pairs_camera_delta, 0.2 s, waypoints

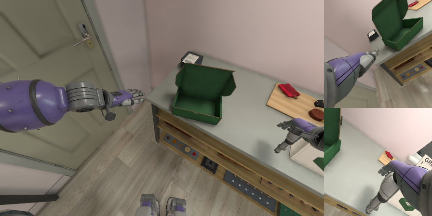R 448 111 467, 0 57 82, 58 -67 47, 96, tips 15 -13 123, 21 106 124, 4 106 126, -13 106 122. L -145 14 537, 0 57 82, -51 71 -49, 30, tips 55 -104 74, 26 -143 97, 4 -153 102, -18 -145 97. Base. Head 5 55. Camera 1381, 0 -57 -82

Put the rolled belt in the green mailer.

R: position x=+1 y=+0 z=+0 rotation rx=+0.0 ry=-0.1 rz=+0.0 thumb thumb_x=+0 thumb_y=+1 thumb_z=+0 index index_x=+0 index_y=+0 index_z=+0 middle middle_x=+0 middle_y=+0 middle_z=+0 ring ring_x=+1 ring_y=+1 ring_z=+0 | L: position x=+1 y=+0 z=+0 rotation rx=+0.0 ry=-0.1 rz=+0.1 grip=-1 thumb thumb_x=+0 thumb_y=+0 thumb_z=+0 index index_x=+0 index_y=+0 index_z=+0 middle middle_x=+0 middle_y=+1 middle_z=+1 ring ring_x=+0 ring_y=+0 ring_z=+1 | base forward=-14 left=-36 turn_left=+4.3 | head pan=-0.2 tilt=+0.0
